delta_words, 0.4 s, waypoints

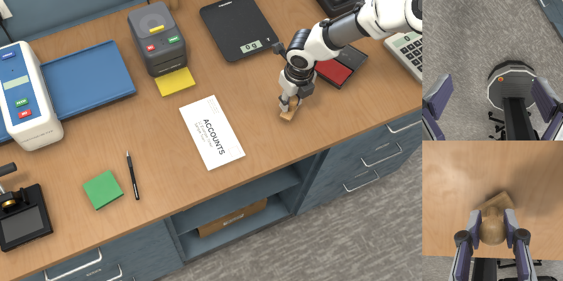R 181 984 589, 0 100 0, 88 0 48, 29. L -344 894 -126, 0 100 0, 36 0 93, 96. Camera 1033, -2 90 44, 100 3 0

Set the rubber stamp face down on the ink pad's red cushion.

R right 7 up 24 away 7 ccw 4 close 29 L right 0 tipaway 0
